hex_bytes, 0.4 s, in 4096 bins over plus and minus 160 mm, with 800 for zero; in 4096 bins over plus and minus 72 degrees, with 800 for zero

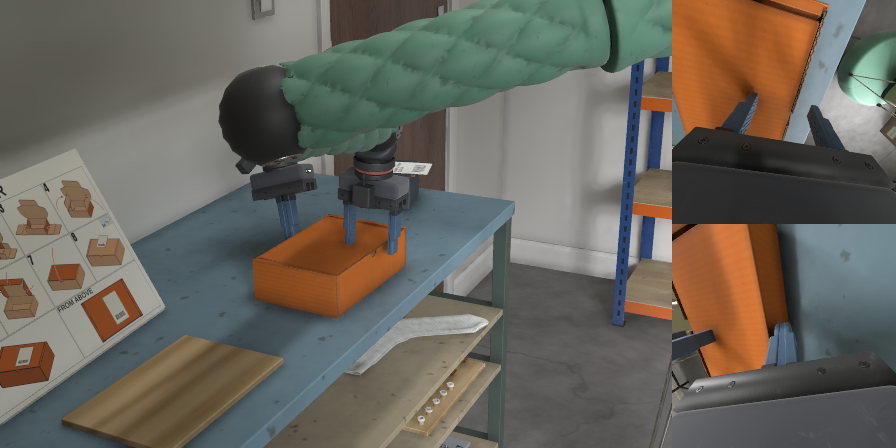R -95 658 1722, 15 92 -37, -86 30 40, 0. L 45 641 1638, -4 100 3, 87 5 -50, 70. Base. Camera 724, -1 35 94, 100 2 0

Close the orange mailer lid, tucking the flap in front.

81E81074A7F78007FEFFF7DD7DF7297F98067FD710800800800
